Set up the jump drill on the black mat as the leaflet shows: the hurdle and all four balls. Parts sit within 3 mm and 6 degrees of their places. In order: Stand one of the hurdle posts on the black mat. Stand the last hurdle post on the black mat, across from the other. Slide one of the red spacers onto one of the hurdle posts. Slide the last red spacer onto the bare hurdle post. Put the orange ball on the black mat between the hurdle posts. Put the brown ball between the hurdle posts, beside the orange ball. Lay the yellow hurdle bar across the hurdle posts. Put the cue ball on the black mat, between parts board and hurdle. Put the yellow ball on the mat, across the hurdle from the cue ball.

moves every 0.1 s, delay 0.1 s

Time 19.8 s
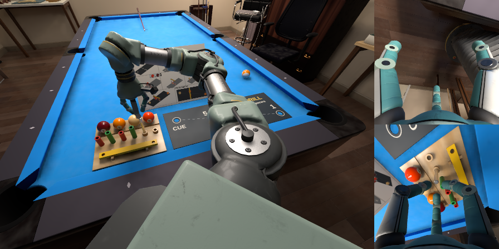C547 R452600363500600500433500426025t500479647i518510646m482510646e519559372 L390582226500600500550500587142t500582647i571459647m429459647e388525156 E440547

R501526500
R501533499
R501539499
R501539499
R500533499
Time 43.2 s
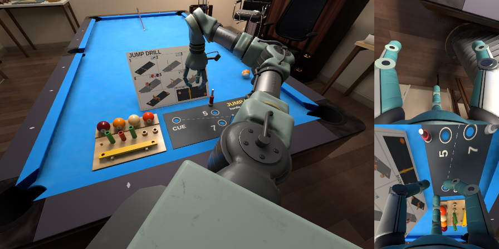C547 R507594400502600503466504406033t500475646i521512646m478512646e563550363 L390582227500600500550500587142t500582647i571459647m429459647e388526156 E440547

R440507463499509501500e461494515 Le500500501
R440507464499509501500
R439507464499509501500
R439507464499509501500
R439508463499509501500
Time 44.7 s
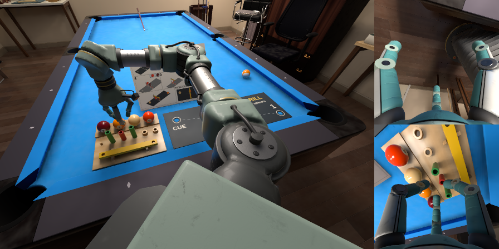C547 R432606357501600500434501425033t500475646i521512646m478512646e500553369 L391582226500600500550500587142t500582647i571459647m429459647e388525156 E440547

R494516495
R499510498
R500507499
hold
R501501500
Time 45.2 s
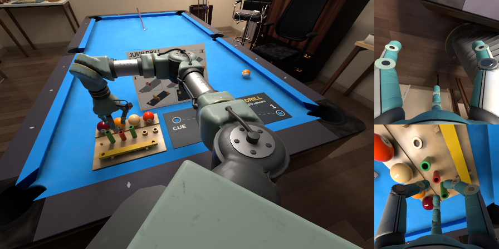C547 R429612355500600500433500426033t500475646i521512646m478512646e498556368 L391582226500600500550500587142t500582647i571459647m429459647e388525156 E440547

hold
hold
hold
hold
R502499500
hold
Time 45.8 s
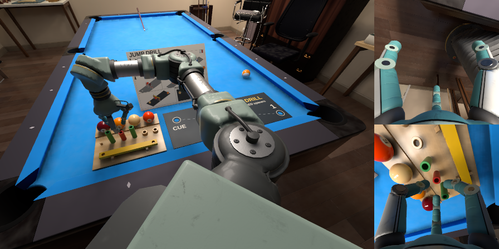C547 R429612356500600500433500426033t500475646i521512646m478512646e498556368 L391582226500600500550500587142t500582647i571459647m429459647e388525156 E440547

hold
hold
R500506499500501500500
R500514499
R500525499
R500531499
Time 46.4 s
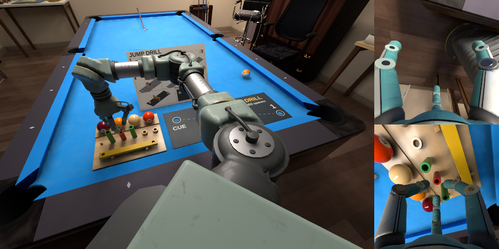C547 R429615356500600500433500426033t500475646i521512646m478512646e498559368 L391582226500600500550500587142t500582647i571459647m429459647e388525156 E440547

R501529499
R501523499
R501513500
hold
hold
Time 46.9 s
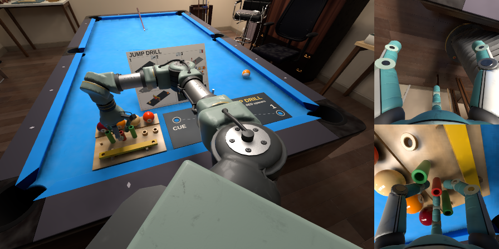C547 R429626356500600500432500426033t500475646i521512646m478512646e498564368 L391582226500600500550500587142t500582647i571459647m429459647e388525156 E440547

R501499499
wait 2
Rt500504500i497498500m504498500
hold
Rt500504500i497498500
Rt500504500i496498500m504498500
Rt500504500m504498500
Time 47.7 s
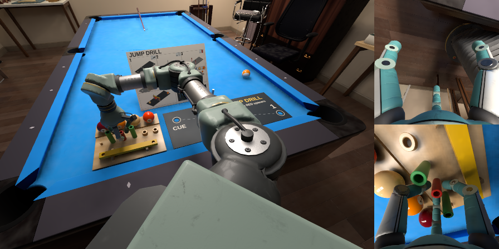C547 R429626356500600500432500426026t500479646i519510646m482510646e499564368 L391582226500600500550500587142t500582647i571459647m429459647e388525156 E440547

Rt500504500i496498500m504498500
Rt500504500i496498500m504498500
Rt500504500m504498500
Rt500502499i497499499m503498498
Rt500505497i493496496m507496496
Rt500508495i489494493m511493493
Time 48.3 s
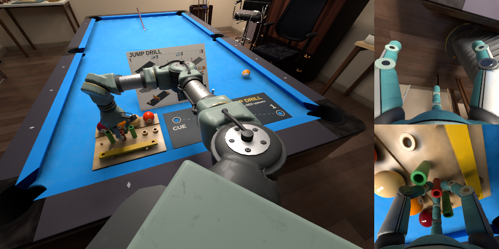C547 R429626356500600500432500426018t500484647i515509647m485509647e499564368 L391582226500600500550500587142t500582647i571459647m429459647e388525156 E440547

Rt500508496i490494494
R500493499
R501484499t500507497m510495495
R501471499i491495496
R504460500
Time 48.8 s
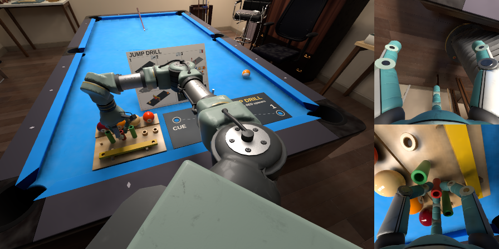C547 R429623356500600500432500426016t500484646i514508645m486508646e499562368 L391582226500600500550500587142t500582647i571459647m429459647e388525156 E440547

R508453501500499500500
R515451501500498500500
R526453502500497500500
R539458503500495499500
R552465505500494499500
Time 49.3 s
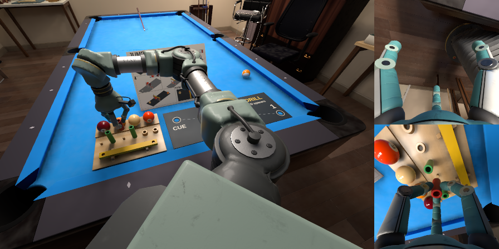C547 R435605356500600500434500425016t500484646i514508646m486508646e505551370 L391582226500600500550500587142t500582647i571459647m429459647e388525156 E440547

R562475506500492499500
R568483507500492500500
R571488507500491500500
R571489507500492500500
R571489506500491499500
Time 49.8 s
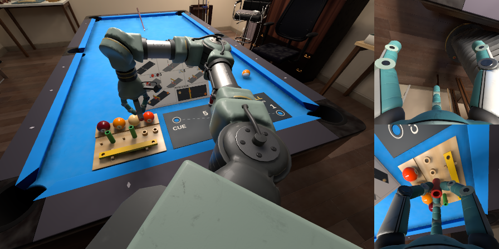C547 R461596359500600500443500418016t500484646i514508646m486508646e532548372 L390582226500600500550500587142t500582647i571459647m429459647e388525156 E440547

R571489506500491499500
R571489506500491499500
R571489507500492500500
R571490507500492500500
R571490506500492499500
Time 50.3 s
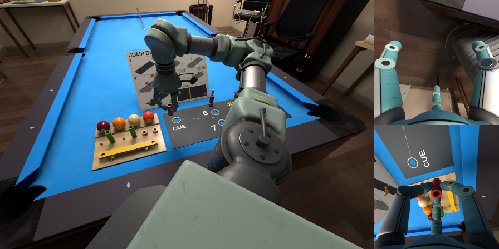C547 R490592362500600500454500411016t500484646i514508646m486508646e562549364 L390582227500600500550500587142t500582647i571459647m429459647e388525156 E440547

R570490506500491499500
R570489506500491499500e555511463
R570489506500491499500e554506460
R570489506500491499500e552498455 Le500499501
R570489506500491499500i491495495m509493495
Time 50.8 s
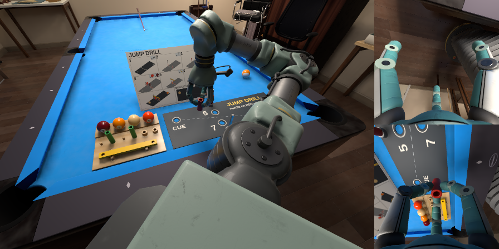C547 R520588365500600500466500406016t500484646i514508646m486508646e587553348 L390582227500600500550500587142t500582647i571459647m429459647e388525156 E440547

R569490507500491499500
R566491506500492499500
R555498505500493500500
R539508503501495500500
R523514501e510508484
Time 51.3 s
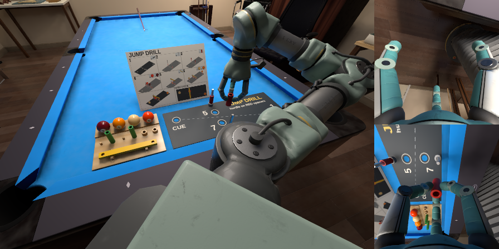C547 R547585369500600500477500403016t500484646i514508645m486507646e602548329 L390581227500600500550500587142t500582647i571459647m429459647e387525157 E440547

R510514500
R504510500
R501507499
hold
R500501498
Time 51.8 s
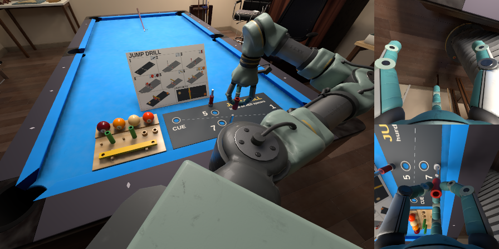C547 R551591369500600500478500402016t500484646i514508645m486507646e603552326 L390582227500600500550500587142t500582647i571459647m429459647e387525157 E440547

Ri492495496m510495495
hold
hold
hold
hold
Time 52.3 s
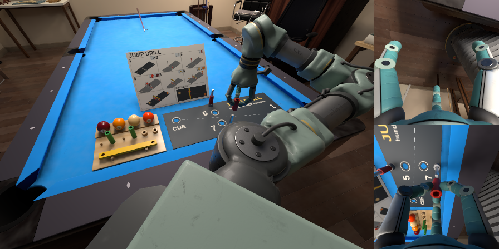C547 R551592369500600500478500402016t500484646i514508646m486508646e603552326 L390582227500600500550500587142t500582647i571459647m429459647e387525157 E440547

hold
R500498498
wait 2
R500507498501499500500
R501516498501499499500
R501522498
R501524499
R500523499
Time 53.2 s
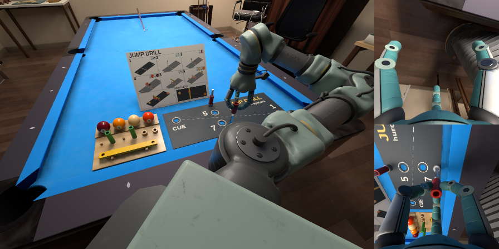C547 R551598369501600501479501402016t500484646i514508646m486508646e604555325 L390582227500600500550500587142t500582647i571459647m429459647e387525157 E440547

R500524499e500517498
R500528499
R500534499
R500538499
R501539498
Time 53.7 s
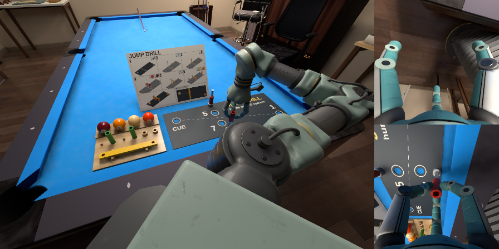C547 R551612369501600501479501402016t500484646i514508646m486508646e604563324 L390583227500600500550500587142t500582647i571459647m429459647e387526157 E440547

R501534498
R501527498e499517497
R500516499e499512499
hold
hold
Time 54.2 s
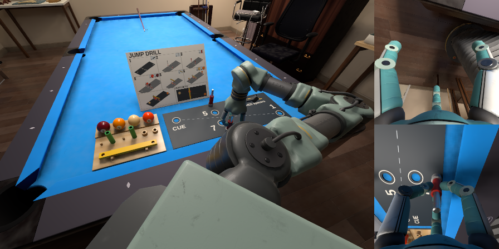C547 R551622369501600501479501402016t500484646i514508646m486508646e604568322 L390582227500600500550500587142t500582647i571459647m429459647e387525157 E440547

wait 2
Rt500504498i496498498m505497497
Rt500499500i499500500m501500500
Rt500498500i501501500m499501500
Rt500497500i502501500m498501500
Rt500497500i503502500m497502500
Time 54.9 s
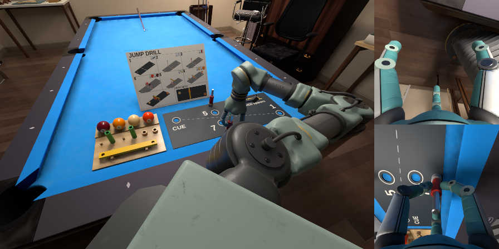C547 R551622369501600501479501402020t500482646i516509646m484509646e604568322 L390582227500600500550500587142t500582647i571459647m429459647e387525157 E440547

Rt500492500i507504500m492504500
Rt500484500i514508500m486508500
Rt500481500i516510500m483510500
hold
hold
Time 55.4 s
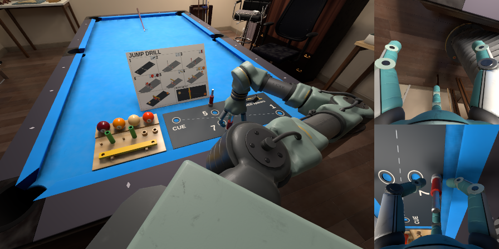C547 R551622369501600501479501402058t500462646i531518646m468518646e604568322 L390582227500600500550500587142t500582647i571459647m429459647e387525157 E440547

hold
hold
R500494499
R500484499
R500469499
R500453499
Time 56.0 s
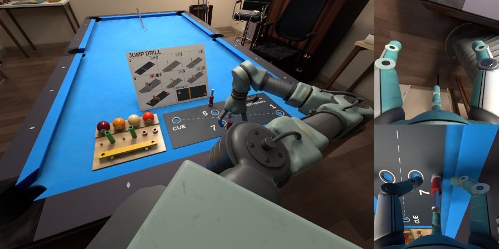C547 R551620369501600501479501402064t500460646i534520646m465520646e604566323 L390582227500600500550500587142t500582647i571459647m429459647e387525157 E440547

R497441499500499500500e497474511
R489434500500498500500
R475440503500496500500
R457455506500493500500
R443475508500491500500
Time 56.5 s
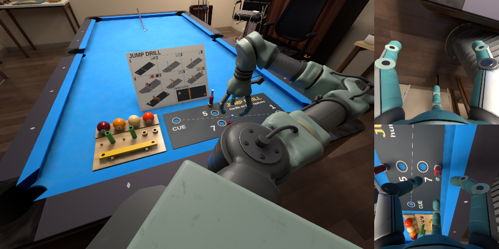C547 R546597370501600502482502402064t500460646i534520646m465520646e600554332 L390583227500600500550500587142t500582647i571459647m429459647e387526157 E440547

R434492509499490500500e456496554
R431504510499490500500e452501552
R431510510500489500500e448500549
R431511510500489501500e447497545
R431512509500489501500e443495541
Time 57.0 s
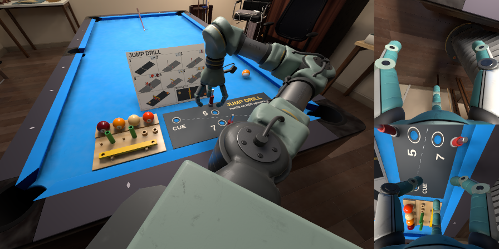C547 R518595374501600501497501400064t500460646i534520646m465520646e580552353 L390582227500600500550500587142t500582647i571459647m429459647e388525156 E440547

R430512509500489501500
R430512510500489500500
R431512510500490500500
R431512510500490501500
R431512509500490501500e434498521 Le499501501
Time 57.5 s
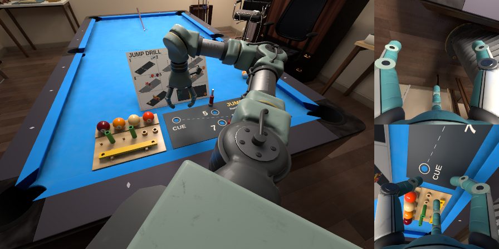C547 R489600379501600500512500401064t500460646i534520646m465520646e554551367 L390582227500600500550500587142t500582647i571459647m429459647e388525156 E440547

R431512509500489501500
R433513509500489501500
R436514509501490501500
R448517507501492500500
R464520505501494500500
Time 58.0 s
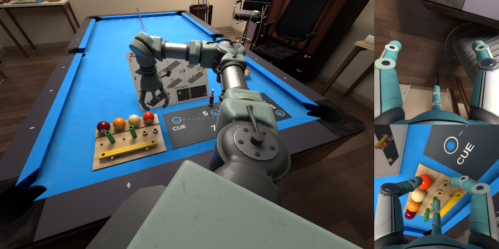C547 R461607383501600500527499404064t500460646i534520646m465520646e528551372 L390582227500600500550500587142t500582647i571459647m429459647e388525156 E440547

R481520502
R492516500
R498510500
R500506499500500501500
R500503499
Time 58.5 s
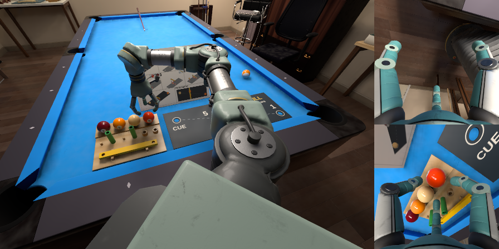C547 R453614384501600500531500405064t500460646i534520646m465520646e522554372 L390582226500600500550500587142t500582647i571459647m429459647e388525156 E440547

hold
hold
hold
R502505500
R502513500
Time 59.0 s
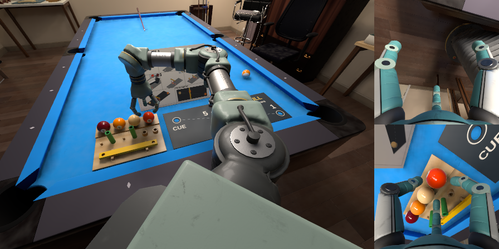C547 R453615384500600500531500405064t500460646i534520646m465520646e523555372 L390582226500600500550500587142t500582647i571459647m429459647e388525156 E440547

R502524500
R501530499
R501529499
R501523499
R500512499501501501500
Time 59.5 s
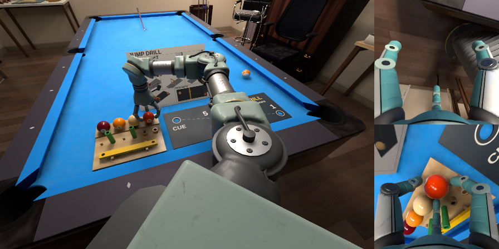C547 R454627385501600500531500405064t500460646i534520646m465520646e522560372 L390582226500600500550500587142t500582647i571459647m429459647e388525156 E440547

R500505499
hold
R501499499500500500500
R501498499
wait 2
Rt500504500i497498500m504498500
hold
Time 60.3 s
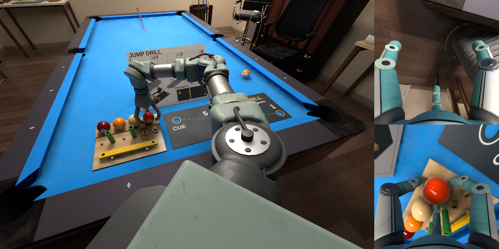C547 R454628385500600500531500405063t500461646i534520646m466520646e523561372 L390582226500600500550500587142t500582647i571459647m429459647e388525156 E440547

Rt500504500
Rt500504500i497498500m504498500
Rt500504500i497498500m504498500
Rt500499500m499500500
Ri500500501m499500500
Rt500504499i496497499m506496498
Rt500510498i490494497m512493497
Rt500513497i486492495m516491495
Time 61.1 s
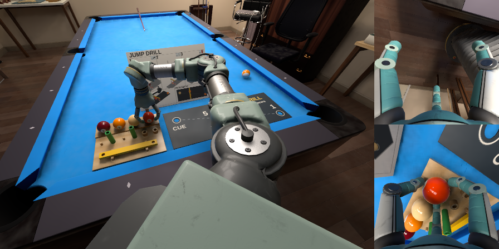C547 R454628385500600500531500405053t500465646i529517646m470518646e523561372 L390582226500600500550500587142t500582647i571459647m429459647e388525156 E440547

R500493499
R500484499
R502472499
R505460500
R512453501500502500500
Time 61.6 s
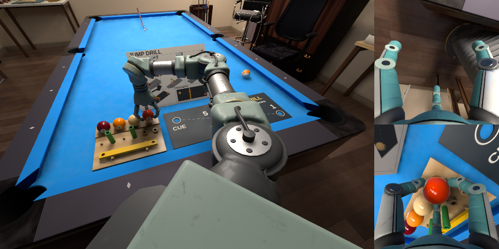C547 R454622385500600500531500405052t500466646i529516646m470518646e524558372 L390582226500600500550500587142t500582647i571459647m429459647e388525156 E440547

R520452503500504500500
R533457506500506500500
R547465509500508500500
R558474511500510500500
R565482512500511500500
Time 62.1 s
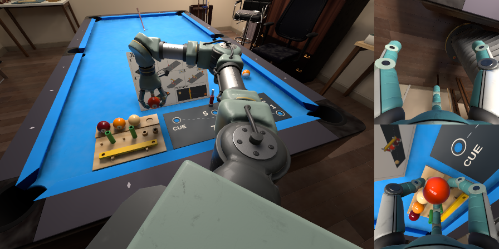C547 R468605388500600500522500402052t500466646i529516646m470518646e537551371 L390582226500600500550500587142t500582647i571459647m429459647e388525156 E440547

R567488513500511500500
R568491513500511500500
R568492514500512499500
R568491513500512499500
R569491513500512499500
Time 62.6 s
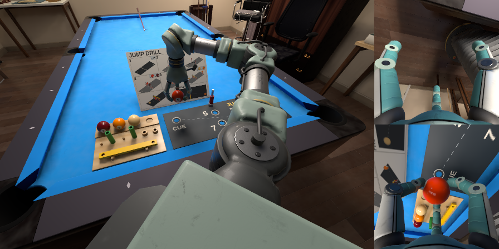C547 R497602394500600500505500400052t500466646i529516646m470518646e560551365 L390582227500600500550500587142t500582647i571459647m429459647e388525156 E440547

R569491513500512500500
R569491513500512500500e541504477
R568491514500512500500e537505477
R566493513500511499500e532505479
R562495512500510499500e527502480
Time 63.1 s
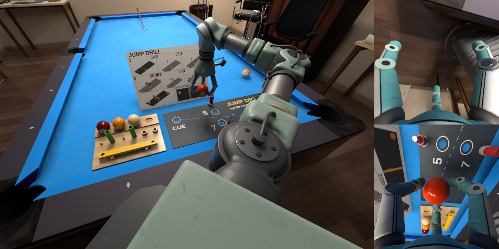C547 R525598400500600500488500401052t500466646i529516646m470518646e578552355 L390581227500600500550500587142t500582647i571459647m429459647e388525156 E440547

R551501509500509499500e521502482
R536509506i487494496m513491496e513504487
R520514503500503500500
R509513501
R503509499501501500500
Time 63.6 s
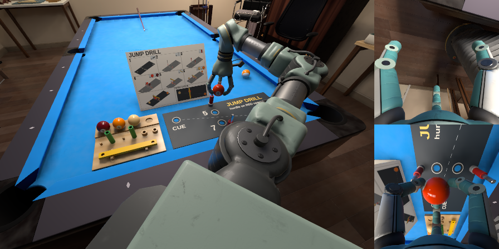C547 R540602403500600500479500402052t500466646i528517646m470517646e584554349 L390582227500600500550500587142t500582647i571459647m429459647e387525156 E440547

R501505499
R500502498
hold
hold
hold
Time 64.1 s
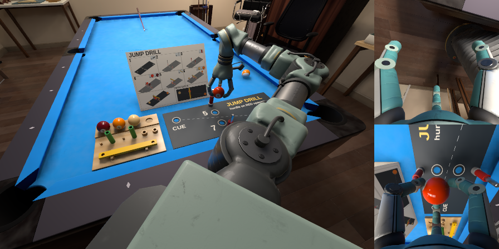C547 R540604403500600501479501402052t500466646i528517646m470517646e585554349 L390582227500600500550500587142t500582647i571459647m429459647e388525156 E440547

R501505499
R501513498499500500500
R501524498
R501532498
R501537499m515492495
R501539499e499509500
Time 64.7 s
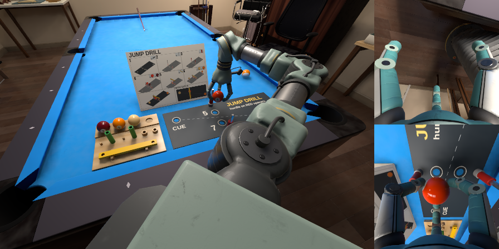C547 R540613403500600499479499402052t500466646i528517646m470517646e585556349 L390582227500600500550500587142t500582647i571459647m429459647e388525156 E440547

R500537498e498509501
R500533498e497509502
R500525498e497507502
R500517499
R500509499
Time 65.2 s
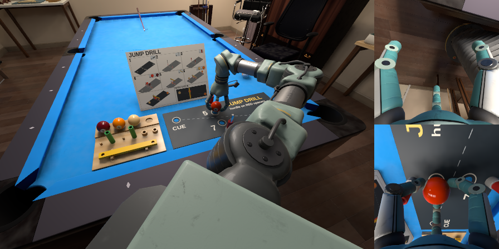C547 R540628403500600499479499402052t500466646i528517646m470518646e584559349 L390582227500600500550500587142t500582647i571459647m429459647e388525156 E440547

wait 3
Rt500508498i491495498m511493497
Rt500503499i497498499m504498499
Rt500499500i501500500m499500500
Rt500498500i502501500m498501500
Rt500497500i502502500m497502500
